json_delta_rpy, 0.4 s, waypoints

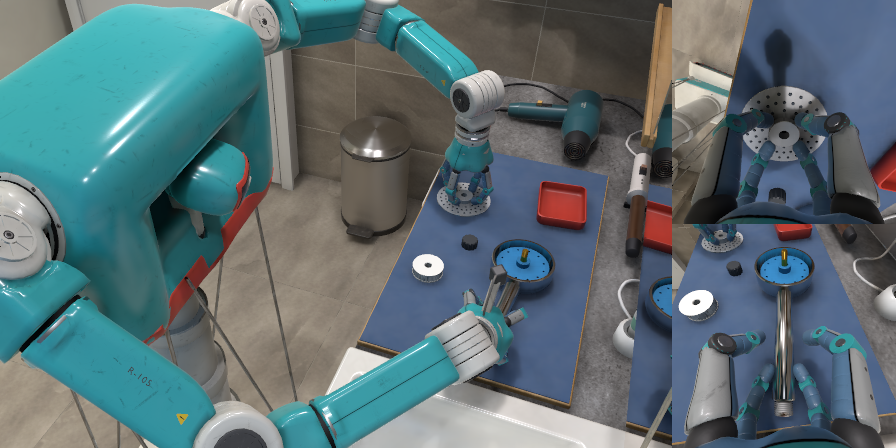R 508 93 49, 9 77 -64, 64 -53 -55, 46, tips 0 -36 123, 35 0 123, 0 24 125, -24 0 125. L 395 418 27, 1 0 -100, 38 92 0, 35, tips 0 25 123, 24 0 123, 0 -23 122, -24 0 122. Base. Camera 544 -600 832, -28 70 -66, 93 36 -2

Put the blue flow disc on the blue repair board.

{"right": {"position": {"x": 0.1, "y": 0.0, "z": 0.1}, "grip": 0.25, "thumb": {"thumb_x": 0.0, "thumb_y": -0.2, "thumb_z": 0.0}, "index": {"index_x": 0.5, "index_y": 0.0, "index_z": 0.6}, "middle": {"middle_x": 0.0, "middle_y": -7.9, "middle_z": -2.8}, "ring": {"ring_x": 8.3, "ring_y": 0.0, "ring_z": -2.7}}, "left": {"position": {"x": 0.2, "y": -1.1, "z": 22.5}, "grip": 0.33, "thumb": {"thumb_x": 0.0, "thumb_y": 3.0, "thumb_z": 0.1}, "index": {"index_x": 3.6, "index_y": 0.0, "index_z": 0.0}, "middle": {"middle_x": 0.0, "middle_y": -5.2, "middle_z": 0.6}, "ring": {"ring_x": -3.6, "ring_y": 0.0, "ring_z": 0.0}}}
